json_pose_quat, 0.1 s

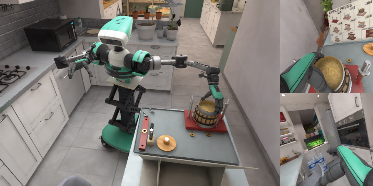R 469 17 315, 59 68 -44, 81 -49 32, 96, tips 15 -12 123, 21 106 124, 4 106 125, -13 107 122, -28 104 102. L 197 741 143, 23 -18 -96, -64 -77 -1, 96, tips 15 19 120, 21 -112 121, 4 -111 124, -12 -106 122, -28 -104 102. Base. Camera 1086 733 826, -71 -37 -59, -46 89 0
{"right": {"position": [0.469, 0.017, 0.315], "rotation": [0.131, -0.693, -0.487, -0.515], "gripper": 0.096, "thumb": [0.015, -0.012, 0.123], "index": [0.021, 0.106, 0.124], "middle": [0.004, 0.106, 0.125], "ring": [-0.013, 0.107, 0.122], "little": [-0.028, 0.104, 0.102]}, "left": {"position": [0.197, 0.741, 0.143], "rotation": [0.045, 0.930, -0.338, 0.140], "gripper": 0.096, "thumb": [0.015, 0.019, 0.120], "index": [0.021, -0.112, 0.121], "middle": [0.004, -0.111, 0.124], "ring": [-0.012, -0.106, 0.122], "little": [-0.028, -0.104, 0.102]}, "base": [0.000, 0.000, 0.000]}

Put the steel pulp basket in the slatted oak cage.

{"right": {"position": [0.468, 0.016, 0.315], "rotation": [0.132, -0.693, -0.487, -0.515]}, "left": {"position": [0.196, 0.740, 0.141], "rotation": [0.046, 0.930, -0.338, 0.139], "thumb": [0.014, 0.000, 0.124], "index": [0.020, -0.091, 0.126], "middle": [0.005, -0.096, 0.126], "ring": [-0.011, -0.098, 0.124], "little": [-0.028, -0.104, 0.103]}}
